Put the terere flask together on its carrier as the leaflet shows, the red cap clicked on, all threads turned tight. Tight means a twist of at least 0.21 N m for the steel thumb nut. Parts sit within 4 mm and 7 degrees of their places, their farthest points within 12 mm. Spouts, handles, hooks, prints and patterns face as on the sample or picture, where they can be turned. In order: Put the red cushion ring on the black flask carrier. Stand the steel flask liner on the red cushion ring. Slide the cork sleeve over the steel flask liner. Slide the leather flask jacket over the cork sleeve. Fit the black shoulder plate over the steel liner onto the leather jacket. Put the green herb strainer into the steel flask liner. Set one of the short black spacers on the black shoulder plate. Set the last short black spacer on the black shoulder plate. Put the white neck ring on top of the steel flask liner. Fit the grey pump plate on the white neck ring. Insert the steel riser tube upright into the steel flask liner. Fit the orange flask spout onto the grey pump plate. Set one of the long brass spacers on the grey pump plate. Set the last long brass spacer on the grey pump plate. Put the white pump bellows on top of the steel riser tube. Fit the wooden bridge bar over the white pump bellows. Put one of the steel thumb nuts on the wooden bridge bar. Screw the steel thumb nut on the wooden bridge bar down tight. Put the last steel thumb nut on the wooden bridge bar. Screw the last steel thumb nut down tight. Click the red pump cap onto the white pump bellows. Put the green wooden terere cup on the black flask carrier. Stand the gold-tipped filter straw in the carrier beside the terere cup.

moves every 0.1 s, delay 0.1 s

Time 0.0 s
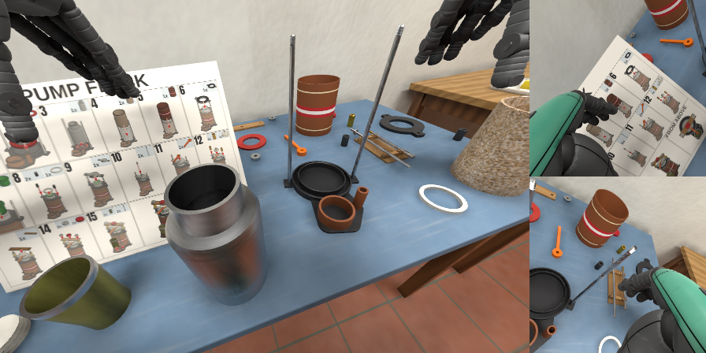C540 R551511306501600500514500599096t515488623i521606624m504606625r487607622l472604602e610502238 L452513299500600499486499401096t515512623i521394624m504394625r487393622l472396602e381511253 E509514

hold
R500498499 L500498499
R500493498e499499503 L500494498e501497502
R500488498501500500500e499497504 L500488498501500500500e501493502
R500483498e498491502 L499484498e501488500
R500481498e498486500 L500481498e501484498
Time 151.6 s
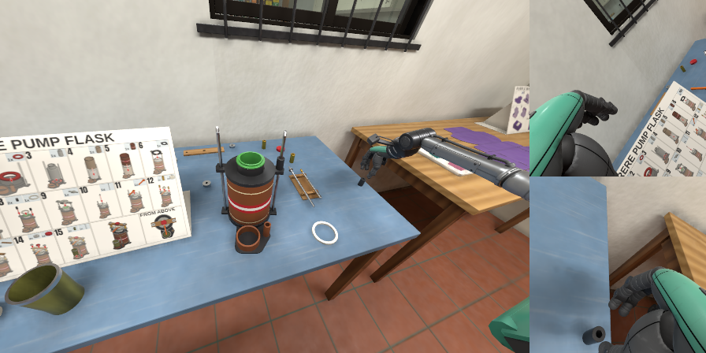C540 R609601386500600499513501599038t514520625i524573626m506573625r490540566l479539559e616541279 L386501278510594533472535410096t515512623i521394624m504394625r487393622l472396602e376538203 E481527

hold
R500509498
R499518496
R499522497
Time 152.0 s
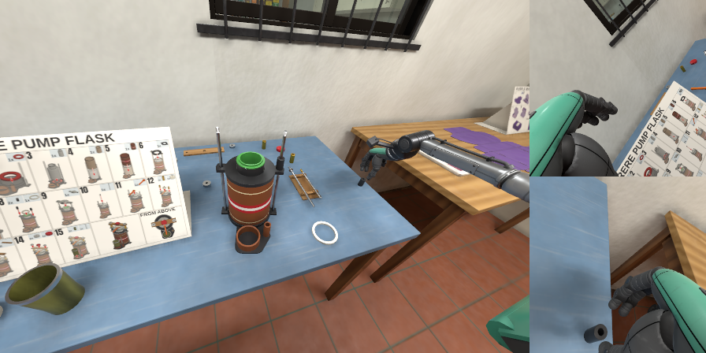C540 R609603386500600499513501599038t514520625i524573626m506573625r490540566l479539559e616541279 L386501278510594534472535410096t515512623i521394624m504394625r487393622l472396602e376538203 E481527

R500518499
R500511500
hold
hold
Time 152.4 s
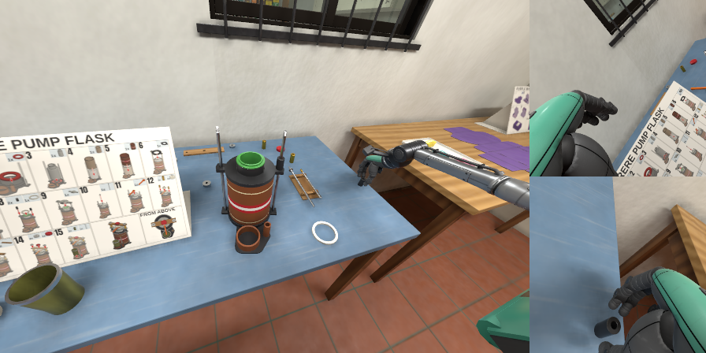C540 R609610385500600499513501599038t514520625i524573626m506573625r490540566l479539559e615543279 L386501278510594533472535410096t515512623i521394624m504394625r487393622l472396602e376538203 E481527

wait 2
Rt501505500i500496500m500497500
Rt501507500i500494500m500495500
Ri500494500m500495500
Rt500505500i500494500m500495500
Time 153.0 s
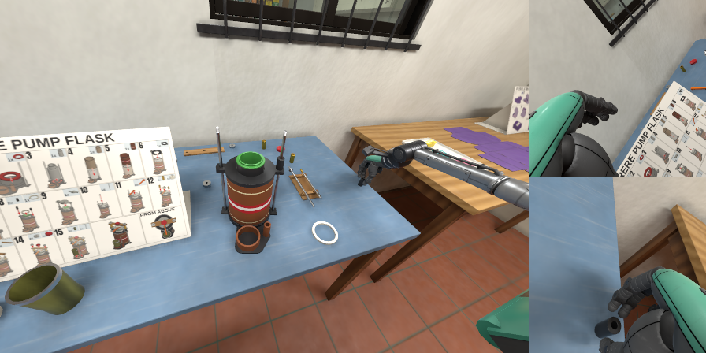C540 R609610385500600499513501599029t515526625i524569626m506569625r490540566l479539559e615543279 L386501278510594533472535410096t515512623i521394624m504394625r487393622l472396602e376538203 E481527

Rt500505500i500494500m500495500
Ri500494500m500495500
Rt500504500i500494500m500495500
Rt500505500i500494500m500495500
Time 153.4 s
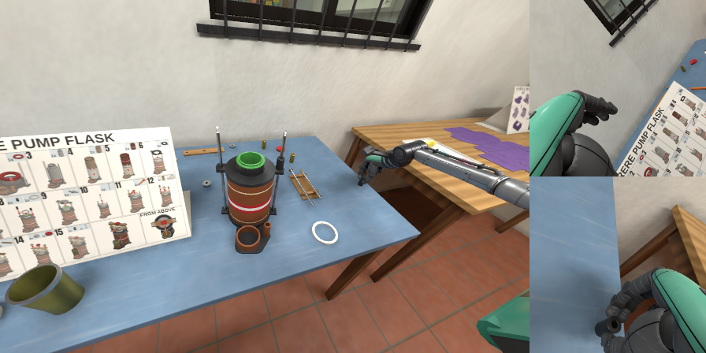C540 R609610385500600499513501599017t515531625i524562626m506563625r490540566l479539559e615543279 L386501278510594533472535410096t515512623i521394624m504394625r487393622l472396602e376538203 E481527

Rt499500500i500498499m500495500
Rt500500499m500495500
Rt501509498i499494499m500498499
Rt502517495i498492498m500497497r500500497l500500498
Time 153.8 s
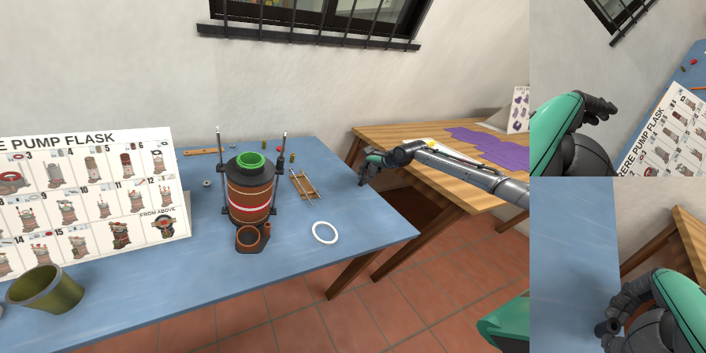C540 R609610385500600499513501599015t515530625i524559625m506559626r490540566l479539559e615543279 L386501278510594534472535410096t515512623i521394624m504394625r487393622l472396602e376538203 E481527

hold
Ri498492497m499495498r500500497l501500497
R500498500i499491497r500500497
R500490500l501500498
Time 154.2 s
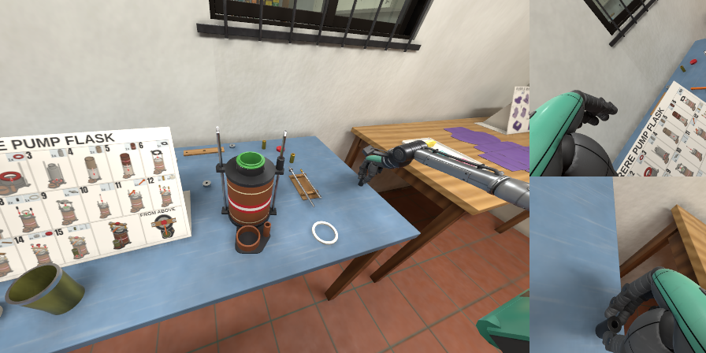C540 R609610385500600499513501599012t515533624i524559626m506560625r490540562l479539557e615543279 L386501278510594533472535410096t515512623i521394624m504394625r487393622l472396602e376538203 E481527

R500481500i498490497m500494497r500500497l500500498
R500476499t502514496l500500498
R500477499r500500497l500500498
R500485500t502515496l500501498
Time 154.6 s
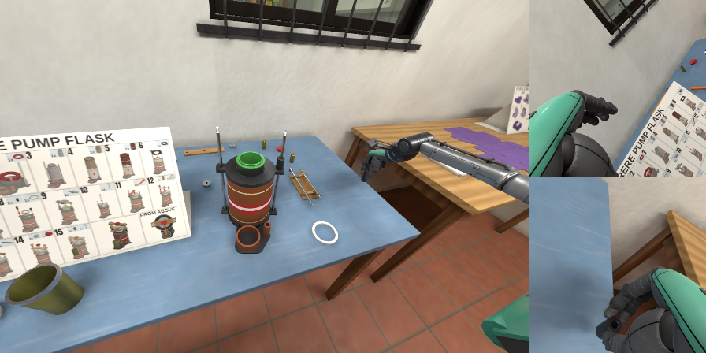C540 R609602385500600500513501599012t515533624i524559626m506559625r491540559l479539554e616541278 L386501278510594533472535410096t515512623i521394624m504394625r487393622l472396602e376538203 E481527

Rt502516495r499501498l500501498
Ri498490496
Ri498489496l500501499
R499498499t502517495r500501499
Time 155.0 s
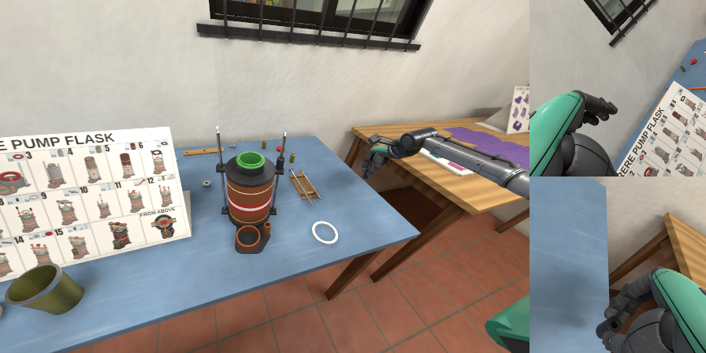C540 R609600385500600499513501599011t515533624i524559626m506559625r490541557l479541552e617541278 L386501278510594533472535410096t515512623i521394624m504394625r487393622l472396602e376538203 E481527

R495490498t502517494l500501499
R491479497501498500500r500502499
R484463495501496500500t502518494m500494497
R479451493500494501500i497489496m500493497
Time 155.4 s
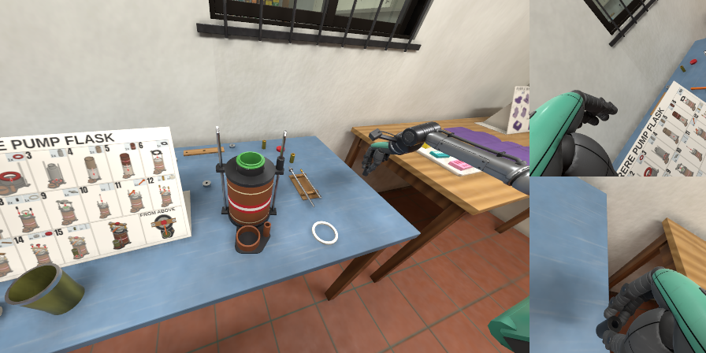C540 R606594384500600500511500599011t515534624i525559626m506559625r490542556l478542551e617540277 L386501278510594533472535410096t515512623i521394624m504394625r487393622l472396602e376538203 E481527

R475444492500493501500
R475443491500493501500
R475443491500493501500
R474442491499493501500
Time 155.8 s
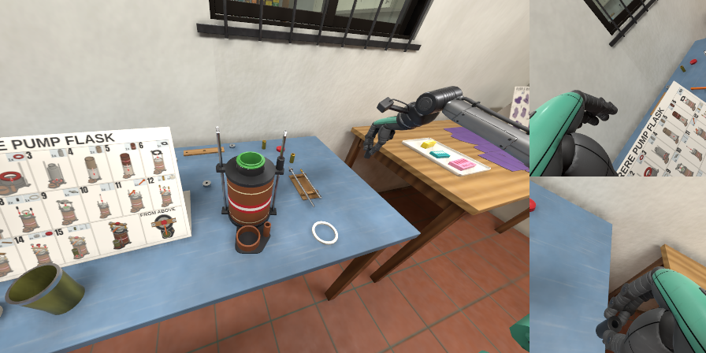C540 R596570381499600501501499600011t515534624i525559626m506559625r490543556l478542551e618537275 L386501278510594533472535410096t515512623i521394624m504394625r487393622l472396602e376538203 E481527

R474442492499493501500e493491512
R473443492500493501500e491488514
R472443491500493501500
R469446490500493501500
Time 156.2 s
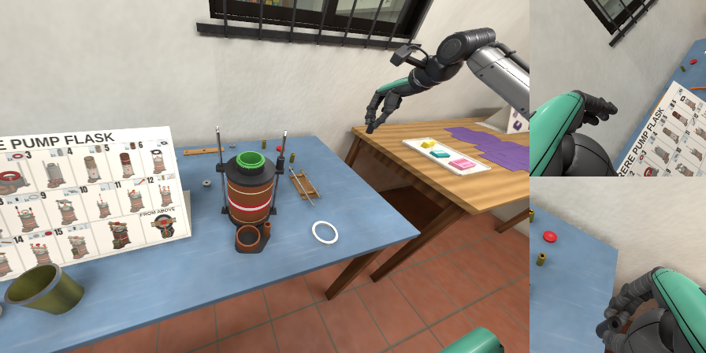C540 R585546378498600501491499600011t515534624i525559626m506559625r490543556l478542551e615533280 L386501278510594533472535410096t515512623i521394624m504394625r487393622l472396602e376538203 E481527

R462454488500492502500
R454464485500492501500
R446478482500492501500
R441488482500493501500e489494511
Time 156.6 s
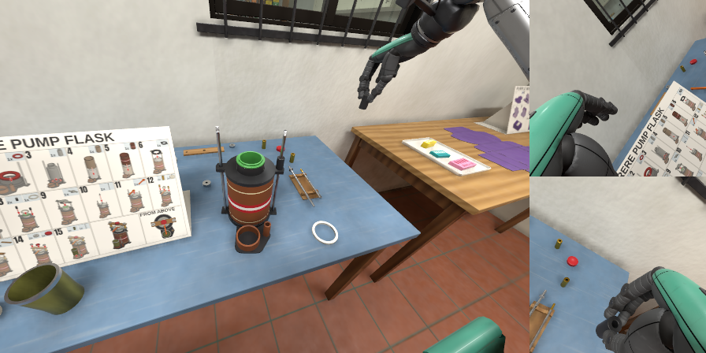C540 R567528372496600501480498598011t515534624i525559626m506559625r490543556l478542551e610528287 L386501278510594533472535410096t515512623i521394624m504394625r487393622l472396602e376538203 E481527

R440496481499493501500
R440498481499493501500
R439501481500493501500
R439500481500493502500
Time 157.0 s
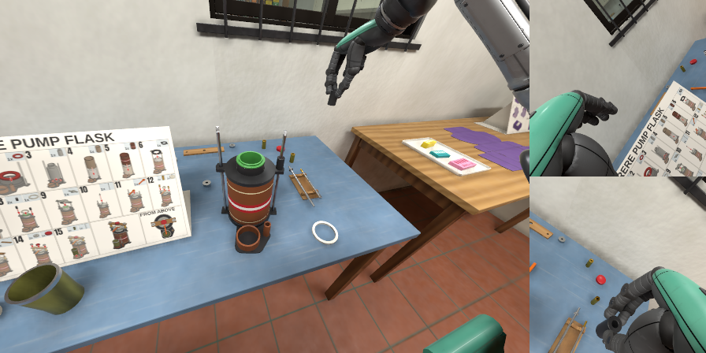C540 R542526364495600500470499596011t515534624i525559626m506559625r490543556l478542551e604526292 L386501278510594533472535410096t515512623i521394624m504394625r487393622l472396602e376538203 E481527

R440500481500493502500e478494516
R440499480500493501500e475491516
R440499480500493501500e471492517
R439500480499493501500e468493517
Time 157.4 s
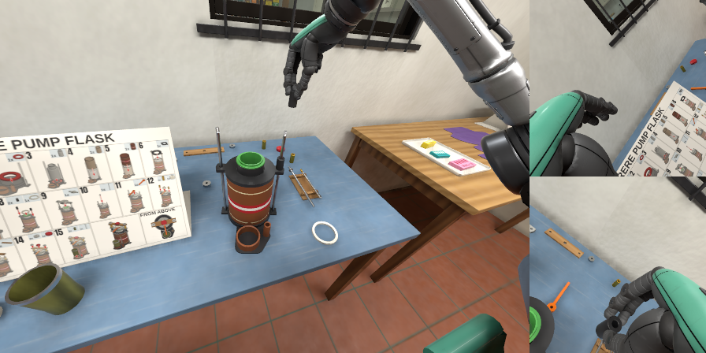C540 R516527356494600499461498592011t515534624i525559626m506559625r490543556l478542551e595524299 L386501278510594533472535410096t515512623i521394624m504394625r487393622l472396602e376538203 E481527

R440500480499493501500
R440500480500493501500
R442502480500493502500
R447506482500494501500
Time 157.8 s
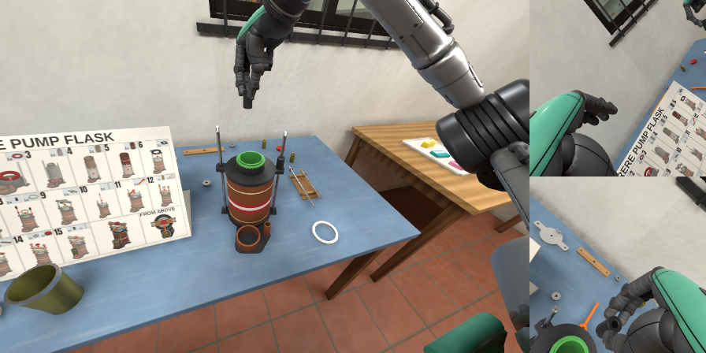C540 R491527348493600498452498588011t515534624i525559626m506559625r490543556l478542551e580521306 L386501278510594533472535410096t515512623i521394624m504394625r487393622l472396602e376538203 E481527

R465513488500496501500e481500505
R483518494
R496513498
hold
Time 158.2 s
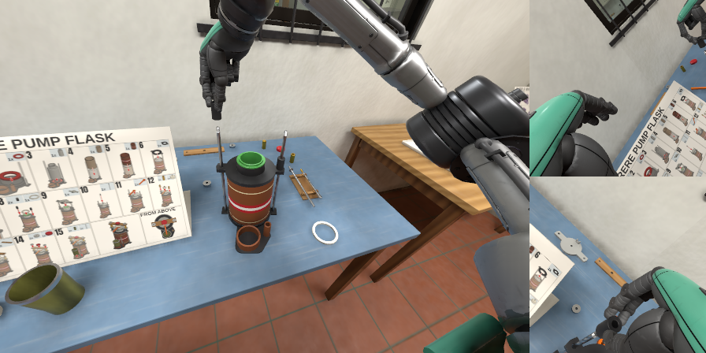C540 R478533343492600497447498585011t515534624i525559626m506559625r490543556l478542551e571521309 L386501278510594533472535410096t515512623i521394624m504394625r487393622l472396602e376538203 E481527

R501500500
hold
R500501500
R500506500501500499500
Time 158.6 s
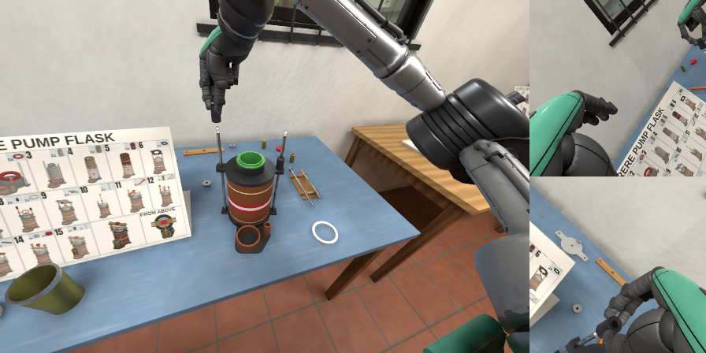C540 R478533343492600498448498585011t515534624i525559626m506559625r490543556l478542551e571522309 L386501278510594534472535410096t515512623i521394624m504394625r487393622l472396602e376538203 E481527

R500511501
R500512500
R500509500i497488495
R500504500
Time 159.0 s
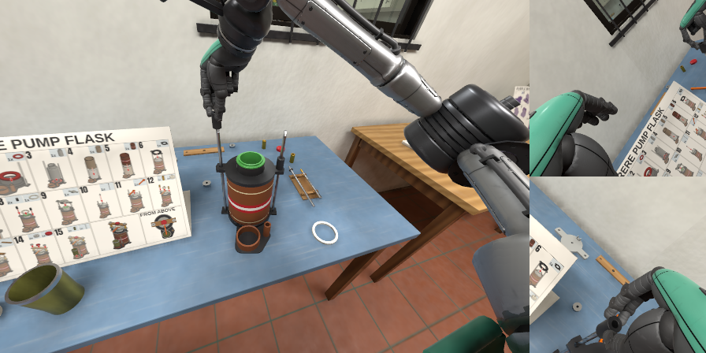C540 R478537343493600498448498585011t515534624i525559626m506559625r490543556l478542551e571524309 L386501278510594533472535410096t515512623i521394624m504394625r487393622l472396602e376538203 E481527

R500501500
hold
hold
R500509500
R500518500
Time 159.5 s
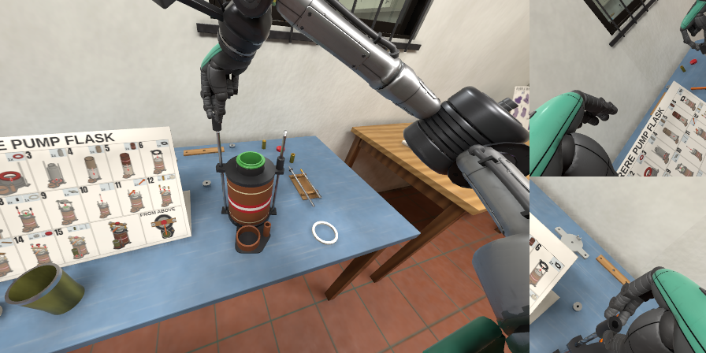C540 R478538344493600498448497585011t515534624i524559626m506559625r490543556l478542551e572524309 L386501278510594534472535410096t515512623i521394624m504394625r487393622l472396602e376538203 E481527

R500525500501500499500
R500527500
R500530499
R500530499
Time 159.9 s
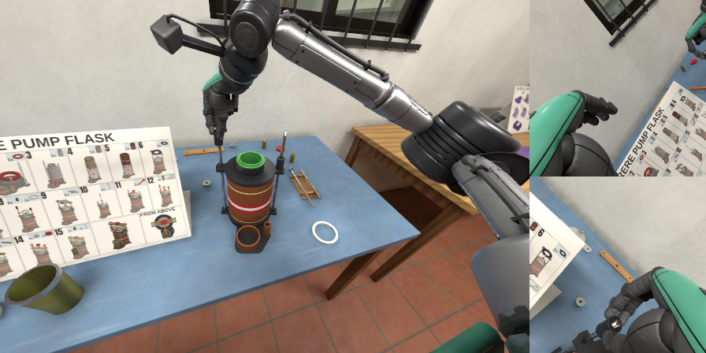C540 R478549344494600499448497585011t515534624i524559626m506559625r490543556l478542551e573529309 L386501278510594533472535410096t515512623i521394624m504394625r487393622l472396602e376538203 E481527

R500529500500500499500e506508499
R500528500e504508499
R500521500e504508499
R500515499
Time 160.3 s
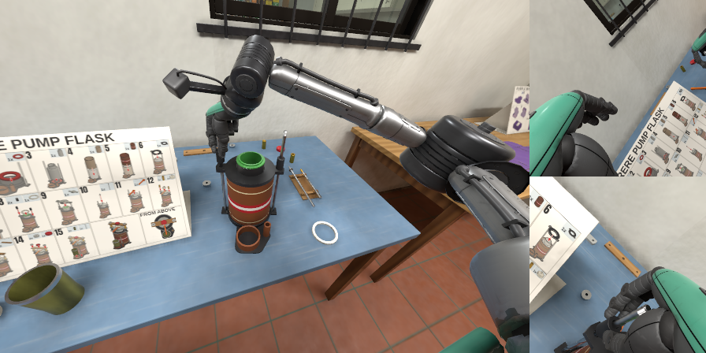C540 R477561343495600499447498585011t515534624i524559626m506559625r490543556l478542551e575533309 L386501278510594533472535410096t515512623i521394624m504394625r487393622l472396602e376538203 E481527

R500507500
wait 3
Rt501509498i499494498m500497499
Rt500501500i500500501m500499500
Rt500499500i500501500m500501500
Rt500499500i499501500m500502500
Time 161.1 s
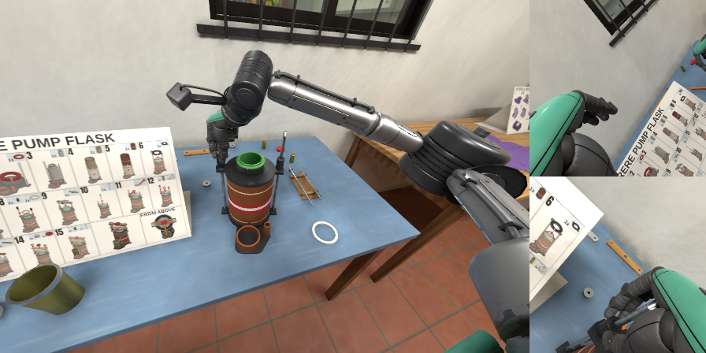C540 R477564344494600499447498585012t515533625i525559626m506560625r490543556l478542551e576535309 L386501278510594534472535410096t515512623i521394624m504394625r487393622l472396602e376538203 E481527

Rt500498500i499502499m500503500
Rt500498500i500503500m500503500
Rt500492499i500510499m500508500r500500503l500499503
Rt500494499i500508499m500506500r500499504
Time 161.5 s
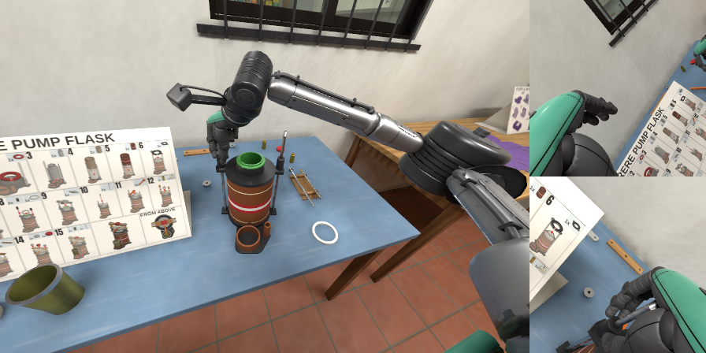C540 R477564344495600499447498585017t515530625i524562626m506563625r490543556l478542551e576535309 L386501278510594533472535410096t515512623i521394624m504394625r487393622l472396602e376538203 E481527

Rt500496500i500505500r500498507l501498506
hold
R500494500m500501500r500501503l500500503
R500484500r500500502l500500502
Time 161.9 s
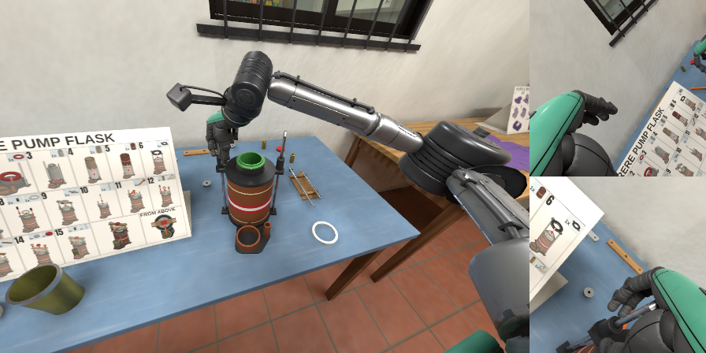C540 R477564344494600499447498585030t515524624i524570626m506569625r490541563l479539557e576535309 L386501278510594534472535410096t515512623i521394624m504394625r487393622l472396602e376538203 E481527

R500474499r500500502
R500468499r500499502
R500466500l500500501
R500465500
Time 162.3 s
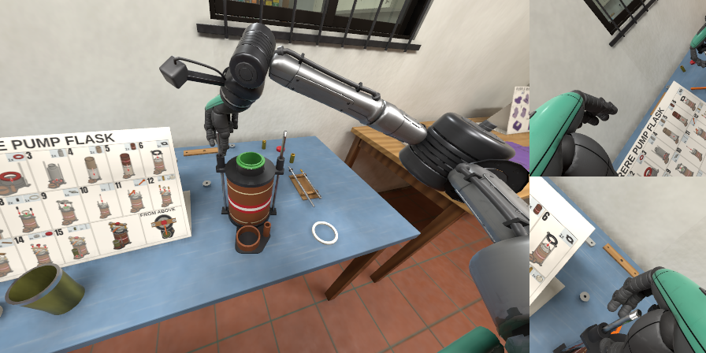C540 R477555343494600499447498585031t515524625i524570626m506569625r490541565l478539559e574532309 L386501278510594534472535410096t515512623i521394624m504394625r487393622l472396602e376538203 E481527

R500467500
R500471500e496484499
R500480500
R501490500
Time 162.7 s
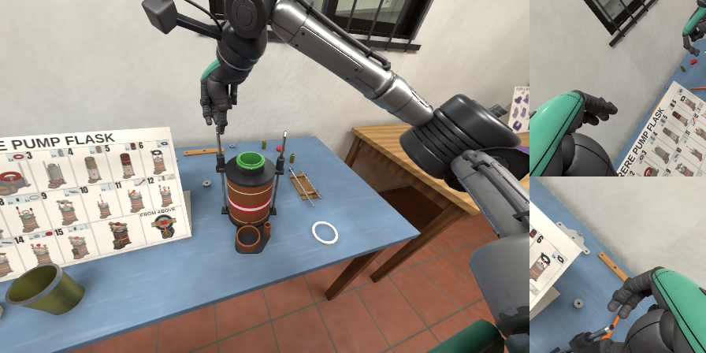C540 R477541344495600499447498585031t515524625i524570626m506569625r490541566l478539559e572526309 L386501278510594533472535410096t515512623i521394624m504394625r487393622l472396602e376538203 E481527

hold
hold
R500500500
R504496499500499500500t500495500i499505500m500505501
R512490497500498500500t500489500i499511500m500511501
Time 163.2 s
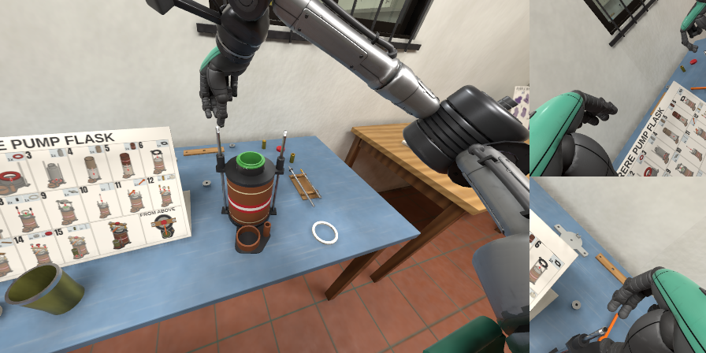C540 R478539344495600499447498585031t515524625i524570626m506569625r490541566l478539559e571524309 L386501278510594533472535410096t515512623i521394624m504394625r487393622l472396602e376538203 E481527

R526481494500496500500t500484500i500515500m500515500
R540473492500493500500t500483500i500517500m500517500
R551473490500491499500t500482500i500517500m500517500
R558481488500491499500t501483500i500514500m500517500
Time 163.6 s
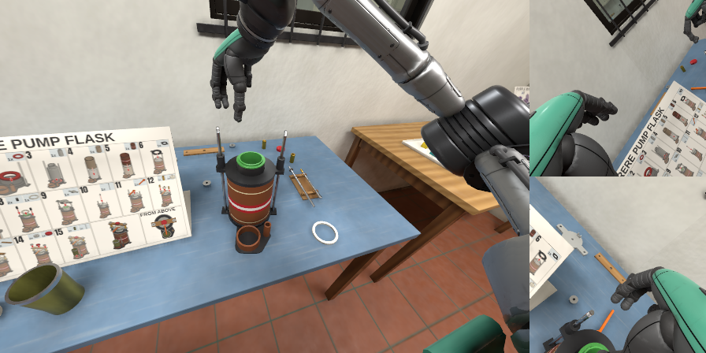C540 R487532342495600499442498582062t515509625i524586626m506585626r490541566l478539559e579523307 L386501278510594533472535410096t515512623i521394624m504394625r487393622l472396602e376538203 E481527

R561489487500491499500
R563496486500490499500t500495499i500505499e548509471
R564499486500490499500e548509465
R564501487500491499500e545510461
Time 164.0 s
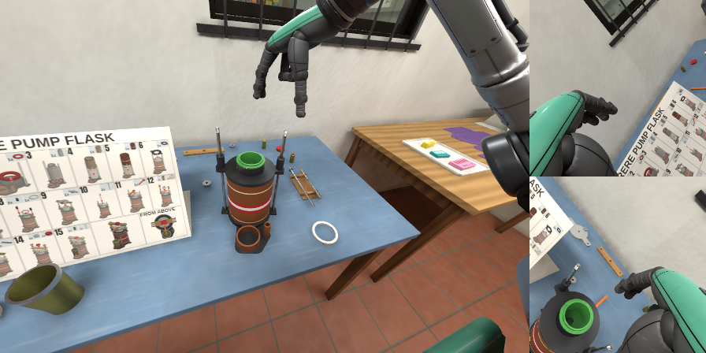C540 R512526336496600499432498573094t515492624i524600626m506602626r490541566l478539559e598526297 L386501278510594534472535411096t515512623i521394624m504394625r487393622l472396602e376538203 E481527

R560510488500490499500i500501500e541510457
R553525488500489498500
R541540491500489498500
R527553494500490499500
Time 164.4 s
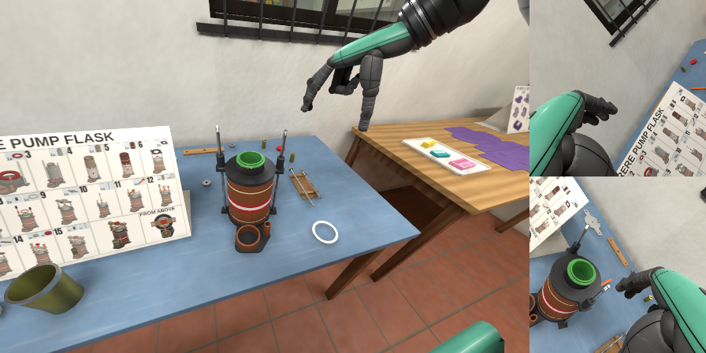C540 R537531331497600500422498562096t515492624i524603625m506602626r490541566l478539559e616530279 L386501278510594534472535411096t515512623i521394624m504394625r487393622l472396602e376538203 E481527

R517560496500491499500
R514563497500491499500
R513562497500491499500
R513562496500491499500
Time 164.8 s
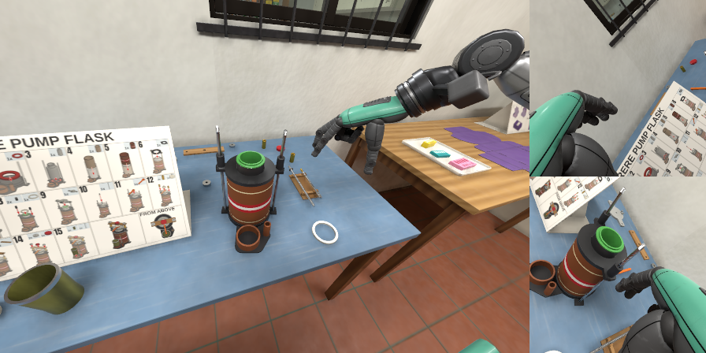C540 R546555329499600499414499551096t515492624i524602625m506602626r490541566l478539559e624532261 L386501278510594534472535410096t515512623i521394624m504394625r487393622l472396602e376538203 E481527

R513562496500491499500
R514563496500491499500
R513562497501492500500
R512560497501492500500
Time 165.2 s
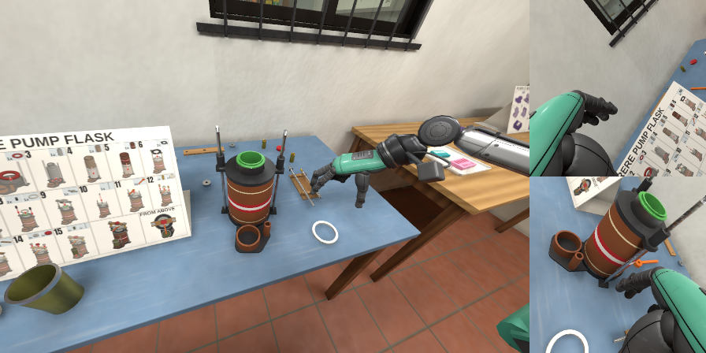C540 R552581327500600499408500539096t515492624i524602625m506602626r490541566l478539559e626531254 L386501278510594534472535411096t515512623i521394624m504394625r487393622l472396602e376538203 E481527

R509551497501494499500
R505538499500496499500
R502523499
R500510500
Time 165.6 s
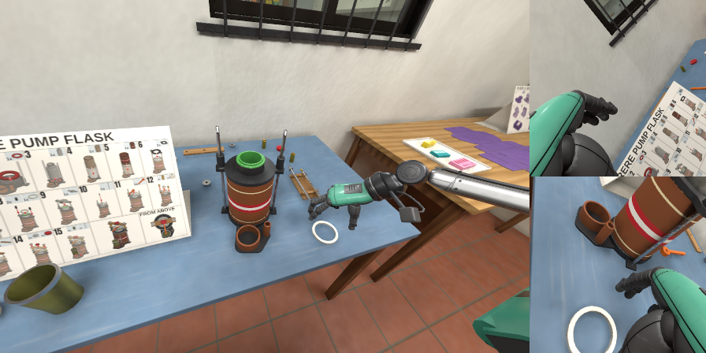C540 R555603326500600499405500531096t515492624i524602625m506602626r490541566l478539559e626532256 L386501278510594533472535410096t515512623i521394624m504394625r487393622l472396602e376538203 E481527

hold
R500499500
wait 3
R500499500
hold
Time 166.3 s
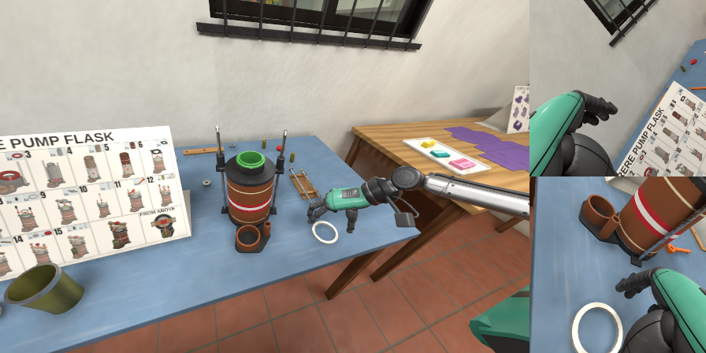C540 R556606326500600499405500530096t515492624i524602625m506602626r490541566l478539559e626532257 L386501278510594533472535410096t515512623i521394624m504394625r487393622l472396602e376538203 E481527

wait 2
R499510500
R498520500
R499523500
R500519500
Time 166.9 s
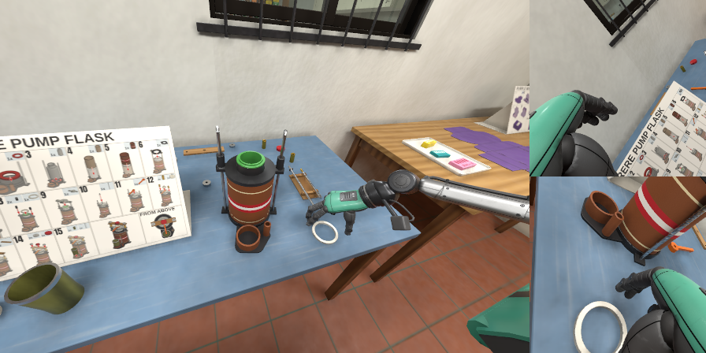C540 R555610326500600499405500530096t515492624i524602625m506602626r490541566l478539559e625533258 L386501278510594534472535410096t515512623i521394624m504394625r487393622l472396602e376538203 E481527

R500511499
hold
hold
hold
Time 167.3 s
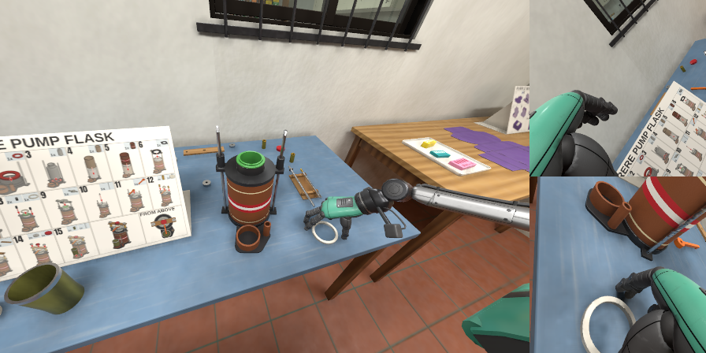C540 R555614326500600500405500530096t515492624i524602625m506602625r490541566l478539559e625534260 L386501278510594534472535411096t515512623i521394624m504394625r487393622l472396602e376538203 E481527

Rt500504500i500497500m500497500
Rt500507500i500494500m500495500
hold
Rt500506500i500495500m500494500
Rt500507500i500495500m500494500
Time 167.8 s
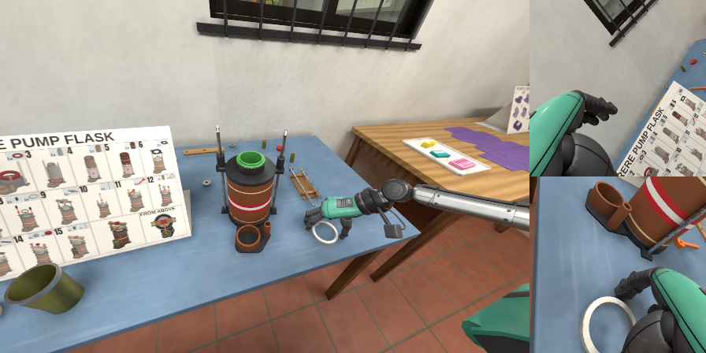C540 R555615326500600500405500530085t515498624i524596625m506601625r490541566l478539559e625534260 L386501278510594533472535410096t515512623i521394624m504394625r487393622l472396602e376538203 E481527

Rt500507500i500495500m500494501
Rt500507500i500495500m500493501
Rt500507500i500495500
Rt500501500i500499500
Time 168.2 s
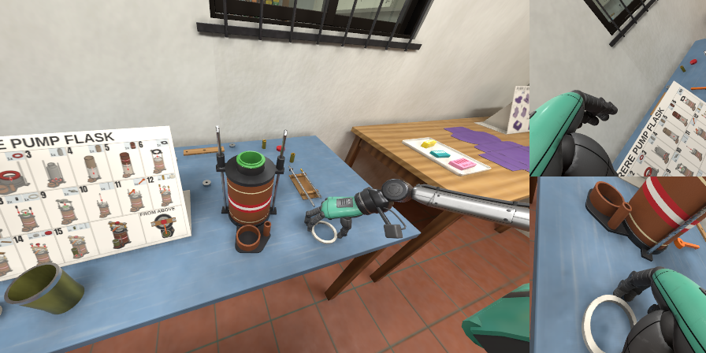C540 R555614326500600500405500530075t515504624i524591625m506597625r490541566l478539559e625534260 L386501278510594534472535410096t515512623i521394624m504394625r487393622l472396602e376538203 E481527

Rm500494500
hold
Ri500499500m500494500
hold
Rt500502500m500499500
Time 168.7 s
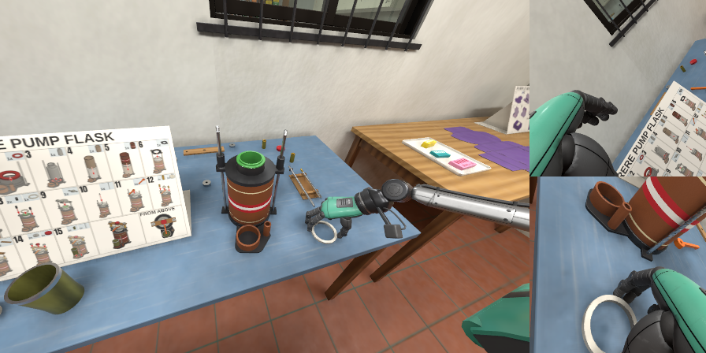C540 R555614326500600500405500530074t515504624i524592625m506593625r490541566l478539559e625534260 L386501278510594534472535410096t515512623i521394624m504394625r487393622l472396602e376538203 E481527

Rt500507501i500496501m500497501
Rt501510501i500495501m500496501r500500497l501500497
hold
Ri499495500r500500497
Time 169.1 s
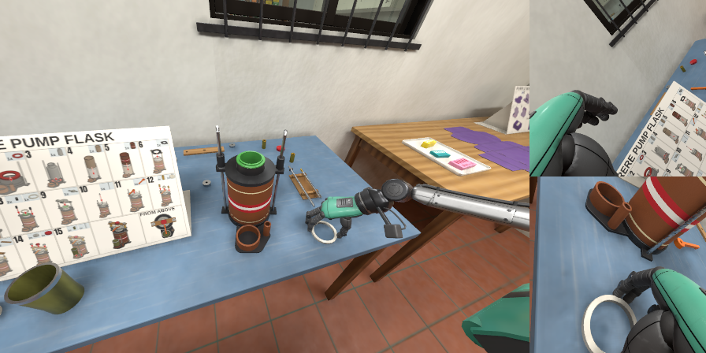C540 R555614326500600500405500530072t515505625i524592626m506593625r490541564l479540558e625534260 L386501278510594534472535411096t515512623i521394624m504394625r487393622l472396602e376538203 E481527

R501501500r500500497l500500498
R501496500t500508500l500500498
R501489500r500500497l500501498
R500482500
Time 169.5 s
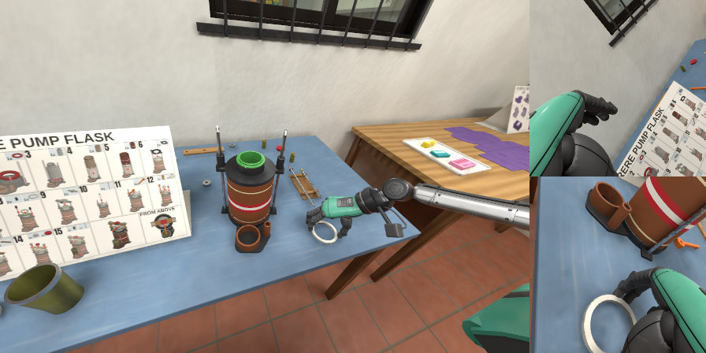C540 R555613326500600499405500530072t515506625i524591625m506593625r490540561l479540555e625534259 L386501278510594533472535410096t515512623i521394624m504394625r487393622l472396602e376538203 E481527

R500480500m500496500r500501498l500501498e503501493
R500481500e502501493
R500484500
R500492499r499501499
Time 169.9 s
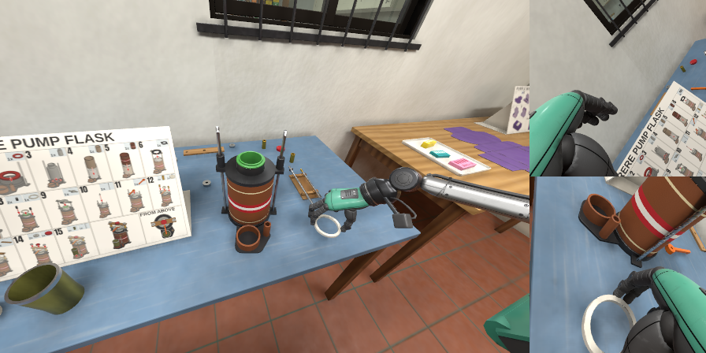C540 R555606326500600500405500530072t515505625i524591625m506593625r490541558l478541553e626534257 L386501278510594534472535411096t515512623i521394624m504394625r487393622l472396602e376538203 E481527

hold
hold
hold
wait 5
R500489499501501500500
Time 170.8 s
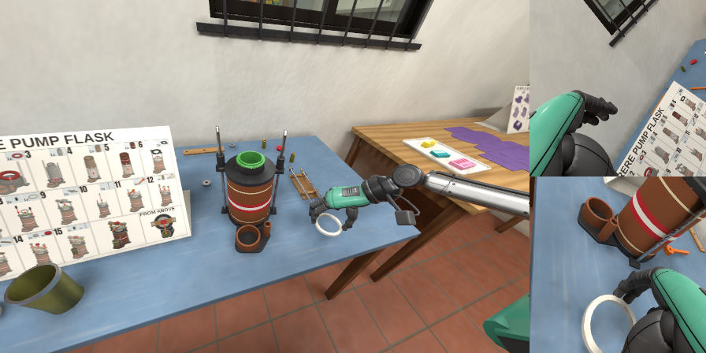C540 R555604326500600499405500530072t515505625i524591625m506593625r490542558l478541553e626533256 L386501278510594534472535410096t515512623i521394624m504394625r487393622l472396602e376538203 E481527

R500476499501502500500
R501460500500503500500
R500447500500504500500
R500440500500504500500
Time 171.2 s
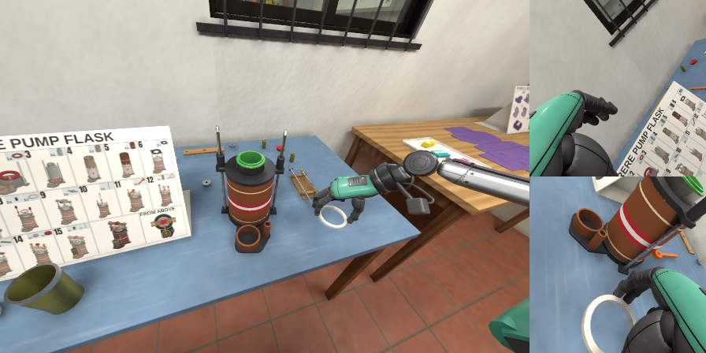C540 R555592326500600500406500533072t515505625i524591625m506593625r490542558l478541553e626532253 L386501278510594533472535410096t515512623i521394624m504394625r487393622l472396602e376538203 E481527

R500437500500504500500
R500437499500504500500
R499437499500505500500
R499437500500505500500
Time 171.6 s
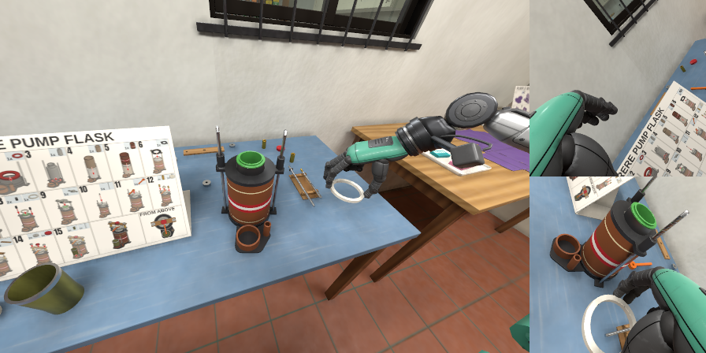C540 R555566326501600501408500539072t515505625i524591625m506593625r490542558l478541553e627531251 L386501278510594533472535410096t515512623i521394624m504394625r487393622l472396602e376538203 E481527

R496438501500505500500
R483445505500505500500
R467455510500505500500
R453472515501505500500e476502558
